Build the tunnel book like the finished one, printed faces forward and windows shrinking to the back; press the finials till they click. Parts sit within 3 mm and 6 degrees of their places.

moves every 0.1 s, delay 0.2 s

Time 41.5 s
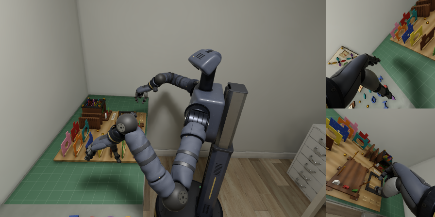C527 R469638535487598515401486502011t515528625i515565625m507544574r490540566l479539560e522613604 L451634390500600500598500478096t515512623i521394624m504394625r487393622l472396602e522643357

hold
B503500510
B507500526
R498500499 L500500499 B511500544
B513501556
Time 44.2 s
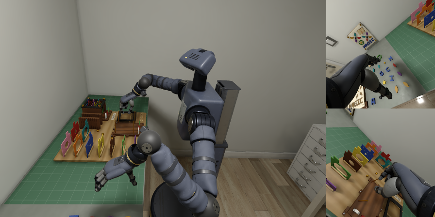C527 R452643499497600499403497474011t515528625i515565625m507544574r490540566l479539560e480614585 L471634361500600500600500505096t515512623i521394624m504394625r487393622l472396602e548643348

R524508475480503476500e504506504
R525503473479505473500e503506503
R525497472477507471500e504507503
R523490471476510468500e504507504
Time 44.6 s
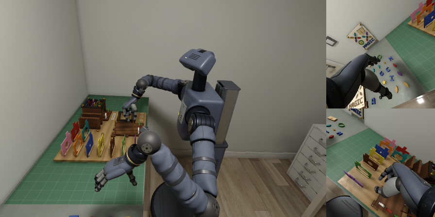C527 R463647488527592473406520474011t515528625i515565625m507544574r490540566l479539560e481617586 L471634361500600500600500506096t515512623i521394624m504394625r487393622l472396602e548643348

R519483471475512464500e504507504
R512476473474515461500e505506505
R502469476473518459500e506508505
R490464480473521456500e506510504
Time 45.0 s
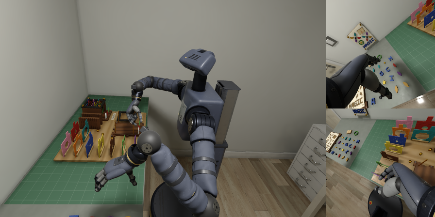C527 R474642474558555440420554473011t515528625i515565625m507544574r490540566l479539560e483619587 L471634361500600500600500505096t515512623i521394624m504394625r487393622l472396602e548643348

R476462485474524454500e505508503
R461463493474526452500e505506503
R445466501473528450500e505507503
R431470510473530449500e503507501
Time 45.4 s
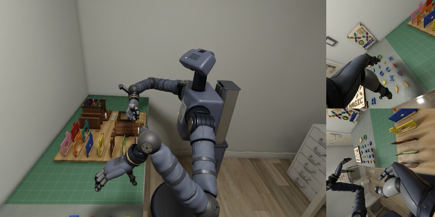C527 R470624463548487413458583464011t515528625i515565625m507544574r490540566l479539560e485623589 L471634361500600500600500506096t515512623i521394624m504394625r487393622l472396602e548643348

R419476521472531449500e501506499
R410483532470533449500
R406489542468534449500
R408495551465533450500
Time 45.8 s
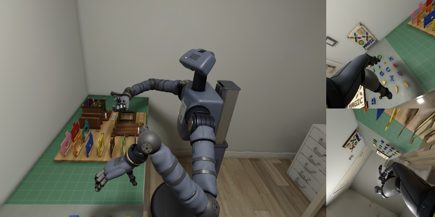C527 R438609468477440423502578438011t515528625i515565625m507544574r490540566l479539560e486625590 L471634361500600500600500505096t515512623i521394624m504394625r487393622l472396602e548643348

R415500557463533453500
R426505559461533456500
R439510558460532459500
R452515554459530462500
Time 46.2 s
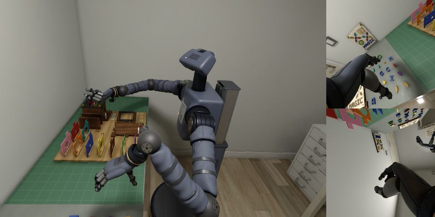C527 R395607491410461482505531405011t515528625i515565625m507544574r490540566l479539560e483625587 L471634361500600500600500506096t515512623i521394624m504394625r487393622l472396602e548643348

R465519548460529465500e488495485
R477522540461528467500e488491486
R487522531463527469500e489492486
R496522522466525471500e490494486
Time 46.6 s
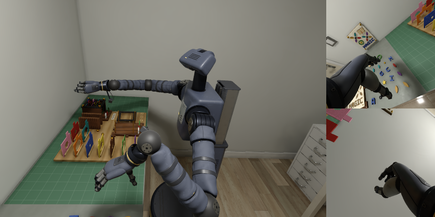C527 R372617517409525532463480409011t515528625i515565625m507544574r490540566l479539560e478624581 L471634361500600500600500506096t515512623i521394624m504394625r487393622l472396602e548643348

R503520516469524473500e491493487
R507518510473522475500e493495488
R510516504476519478500e493494489
R512513501479517480500e494494491
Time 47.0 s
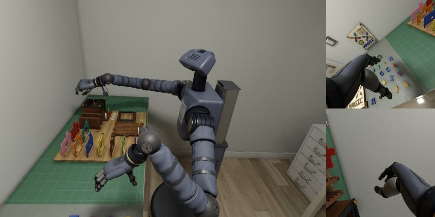C527 R371629528447578533421468448011t515528625i515565625m507544574r490540566l479539560e474621575 L471634361500600500600500506096t515512623i521394624m504394625r487393622l472396602e548643348

R513509499482515482500e495495492
R512507497486512484500e495497491
R511505496489510487500e496496493
R509504497492508490500
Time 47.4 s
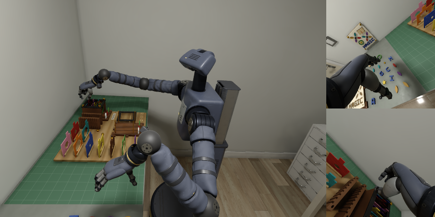C527 R377636528481597513403484480011t515528625i515565625m507544574r490540566l479539560e472619571 L471634361500600500600500505096t515512623i521394624m504394625r487393622l472396602e548644348

R506502498494505493500
R504501498496502496500
R501500499499501498500
R500500500
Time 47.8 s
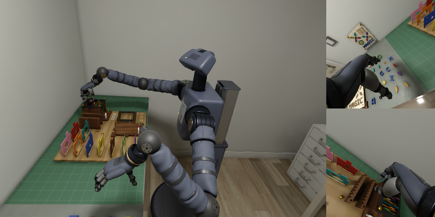C527 R382638526498600501400499493011t515528625i515565625m507544574r490540566l479539560e471618569 L471634361500600500600500506096t515512623i521394624m504394625r487393622l472396602e548643348

hold
hold
hold
hold
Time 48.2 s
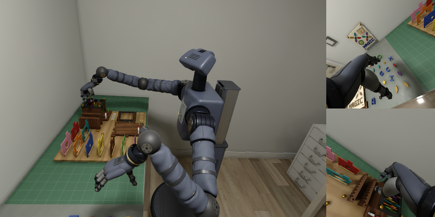C527 R382638526500600500400500494011t515528625i515565625m507544574r490540566l479539560e470617568 L471634361500600500600500505096t515512623i521394624m504394625r487393622l472396602e548643348

Rt500499500i500502501m500500501
Rt499492501i500511502m499501509
Rt499478502i502524502m498511532
Rt500467500i506532500m497537547
Rt501468497i506528497m500557539
Ri506517496
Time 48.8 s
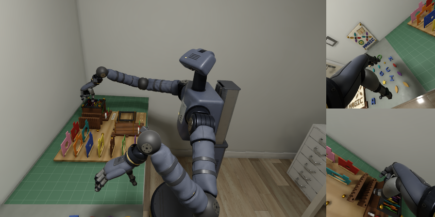C527 R382638526500600500400500494035t514514627i516583628m505547596r490540566l479539560e470617568 L471634361500600500600500505096t515512623i521394624m504394625r487393622l472396602e548643348

Rm502529503
Ri502503499m501512500
hold
hold
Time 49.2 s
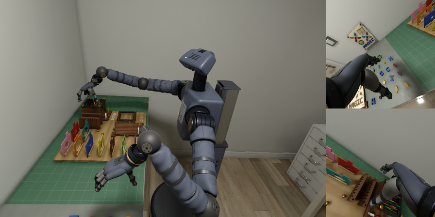C527 R382638526500600500400500494096t515489623i523605624m506603625r490540566l479539560e470617568 L471634361500600500600500505096t515512623i521394624m504394625r487393622l472396602e548643348

hold
hold
R500502499501496500500t500512501i500488501m500492499
R501504498501490501500t500516501i500484501m500488499
R501507497502484501500t500515501i500486501m501489500
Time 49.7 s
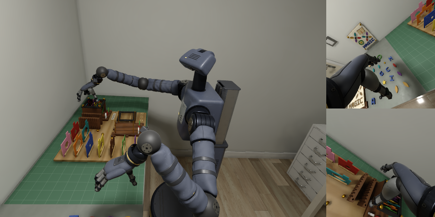C527 R382638526500600500400500493096t515489623i524606624m506606626r490540566l479539560e470617568 L471634361500600500600500505096t515512623i521394624m504394625r487393622l472396602e548643348

R500510497503479501500t499512500i500488500m501487500
R500512496504476502500t499514500i500488500m500487500
R501513495504475503500t500513500i500489500m500488500
R502512496503475503500t500512500i500488500m500488500
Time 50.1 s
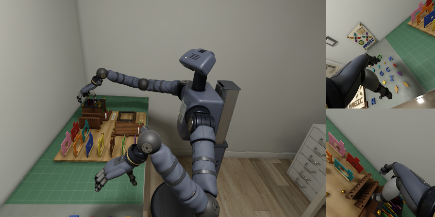C527 R382642525498600504405500467065t515507624i523586626m507590625r490540566l479539560e471619569 L471634361500600500600500506096t515512623i521394624m504394625r487393622l472396602e548643348

R502512496503475503500t500509500i500489500m500488500
R501512496503474503500t500507500i500495500m500488500
R501512496502474503500t500502500i500496500m500495500
R501512496502475503500t500499500i500499500m500501500
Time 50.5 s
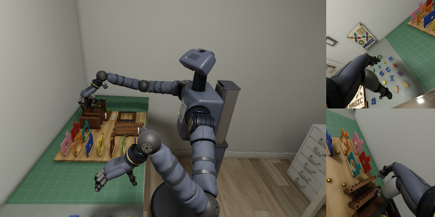C527 R383647523491599507425498434036t515522625i524571625m506574625r490540566l479539560e472623570 L471634361500600500600500505096t515512623i521394624m504394625r487393622l472396602e548643348

R502512496502475504500t500504499i500495499m500499499l500500499
R502512496502474504500t500502500i500499500m500498500l501500500
R501512497501474504500t501505499i500498500m500497500
R501512497501474505500t501509498i500496499m500495499r500500497l500500498
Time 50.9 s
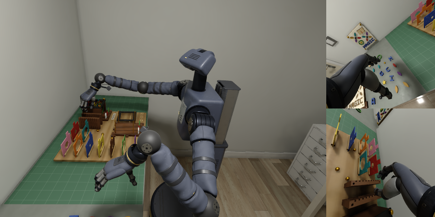C527 R383653521483598505456497410030t515524624i524568625m506571625r490540566l478539559e471625567 L471634361500600500600500506096t515512623i521394624m504394625r487393622l472396602e548643348

R501512497500475505500t500499500i500501500m500499500r500500501l499500500
R501511497500479504500l500500501
R501509498500483503500m500502501
R500510499500489502500
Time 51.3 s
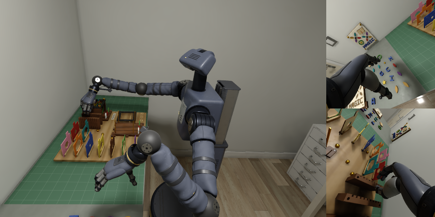C527 R383658519476597498492496400023t515529623i524567625m506567624r490540565l478539559e469625561 L471634361500600500600500506096t515512623i521394624m504394625r487393622l472396602e548643348

R500512500500495501500
R500509500501498500500
hold
R500500500500500500500
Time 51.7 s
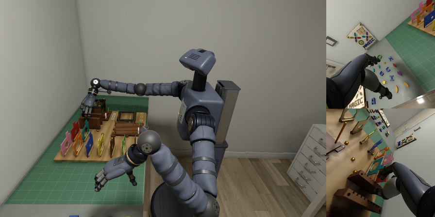C527 R383663519474596495507496400029t515525624i524569625m506569625r490540567l479539560e467625557 L471634361500600500600500506096t515512623i521394624m504394625r487393622l472396602e548643348

hold
hold
R500507501t500502500i500497500m500498500
R500515500t501507499m500497499r500500499l500500499
R500517500t500502500i500498500m500498500
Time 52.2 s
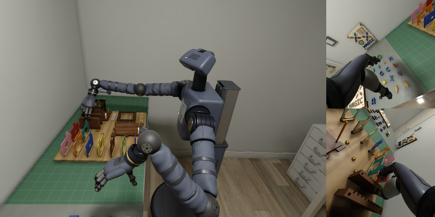C527 R383663519474596495507496400029t515525624i524569625m506569625r490540567l479539560e467624556 L471634361500600500600500506096t515512623i521394624m504394625r487393622l472396602e548643348

R500513500t500506499i500497499m500497499
R500507500500501500500t500500501i500497500m500498501
Rt500502500i500496500m500496500l500500501
R500500500t500502501m500496501
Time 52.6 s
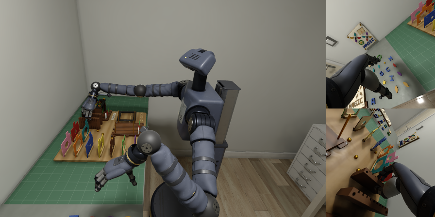C527 R383669519474596495507496400022t515529624i524566625m506566625r490540566l479539559e468627555 L471634361500600500600500506096t515512623i521394624m504394625r487393622l472396602e548643348

Rt500504500i500496500m500495500
Ri500496500m500495500
Rt500503499i500499500m500498499
Rt501514496i499495498m499494497r500500499l500500498
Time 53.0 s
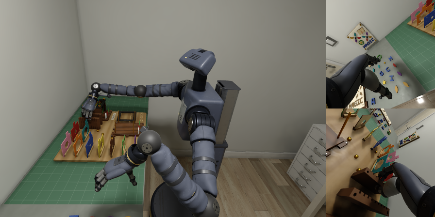C527 R383670519474596495506496400015t515531625i524562625m506562626r490540566l479539560e468628555 L471634361500600500600500506096t515512623i521394624m504394625r487393622l472396602e548643348

Rt502525491i498491496m499490495r500500497l501500497
R500498500t503528488i498488495m499487493
R500490500t503527489r500500497l501501497
R501479500i498487495m499486493r500500497e499489507
R508472502l500500498e503492518
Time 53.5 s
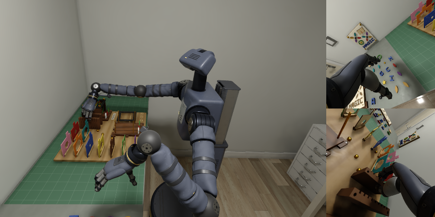C527 R383670519474597495506496400012t515533624i523561625m506561625r491540563l479539557e468628555 L471634361500600500600500505096t515512623i521394624m504394625r487393622l472396602e548643348

R517470506m500486494r499500497l500500498e508501526
R530472509e516508537
R540474512r500501497l500501498e522510544
R545476514e524507543
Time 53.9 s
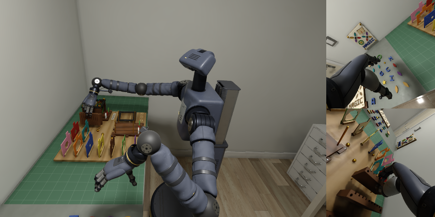C527 R387659520474596495506497400012t515533624i523561625m505560625r490540560l479540555e469626562 L471634360500600500600500505096t515512623i521394624m504394625r487393622l472396602e548643348

R546475514r500501498l500501498e525503539
R546474513e525500535
R546475513e525497532
R544477513r500501499l500501499
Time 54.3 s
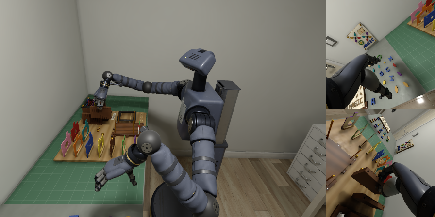C527 R405648525474596495506497400012t516533624i523561625m507561625r490541557l479541552e480629581 L471634361500600500600500505096t515512623i521394624m504394625r487393622l472396602e548643348

R542480512
R544485513
R546488514
R541491512
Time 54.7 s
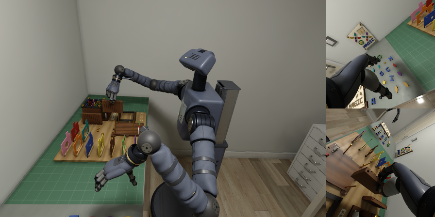C527 R425638531474596495506497400012t516533624i523561625m507561625r490542556l478542551e491627594 L471634361500600500600500505096t515512623i521394624m504394625r487393622l472396602e548643348

R533495510
R520504506
R509510503
R503508501
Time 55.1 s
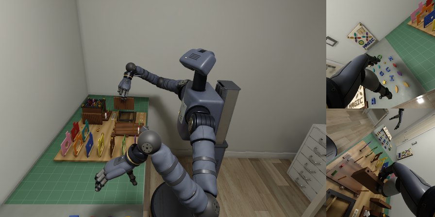C527 R442635536473596495506497400012t516533624i523561625m507561625r490542556l478542551e505625605 L471634361500600500600500505096t515512623i521394624m504394625r487393622l472396602e548643348

R501503501500499499500
hold
hold
hold
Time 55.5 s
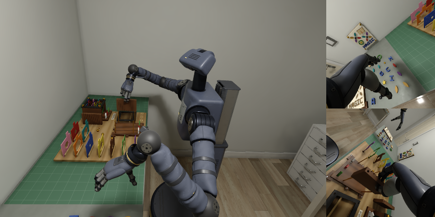C527 R445638537474597495507497400012t516533624i523561625m507561625r490542556l478542551e508625607 L471634361500600500600500506096t515512623i521394624m504394625r487393622l472396602e548643348

R500500499
R499500499501499501500
R499501500
R500503500501499501500
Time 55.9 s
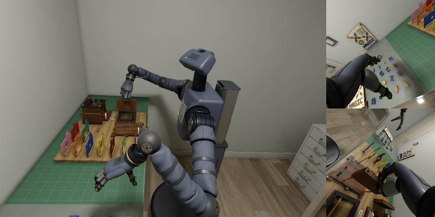C527 R445638537475597495507497400012t516533624i523561625m507561625r490542556l478542551e508625607 L471634361500600500600500505096t515512623i521394624m504394625r487393622l472396602e548643348

R501505500
R501505500
R500505500
R500504500
